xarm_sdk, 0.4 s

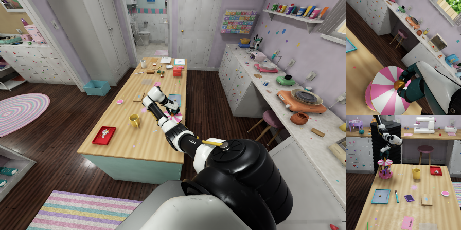R 480 -465 197, 0 0 -100, -57 -82 0, 17, tips 13 29 124, 23 63 125, 6 60 124, -10 43 56, -22 42 51. Base. Head -44 47. Camera 50 -57 803, 50 -47 -73, -69 -72 0
arm.set_servo_cartesian([479.9, -464.8, 197.1, -179.9, 0.0, -34.7])
arm.set_gripper_position(153)
arm.move_thumb(13.4, 28.8, 124.1)
arm.move_index(23.4, 62.6, 125.2)
arm.move_middle(5.9, 59.5, 124.5)
arm.move_ring(-9.9, 43.3, 55.7)
arm.move_little(-21.8, 41.6, 50.8)
base.move(0.0, 0.0, 0.0)
head.move(-43.6, 46.6)

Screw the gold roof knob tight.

arm.set_servo_cartesian([479.0, -465.8, 198.0, -179.8, 0.1, -35.3])
arm.set_gripper_position(22)
arm.move_thumb(16.4, 34.5, 122.6)
arm.move_index(23.0, 59.3, 124.4)
arm.move_middle(5.6, 58.0, 123.8)
arm.move_ring(-10.1, 42.7, 55.8)
arm.move_little(-21.4, 41.6, 50.8)
base.move(0.0, -0.1, 0.0)
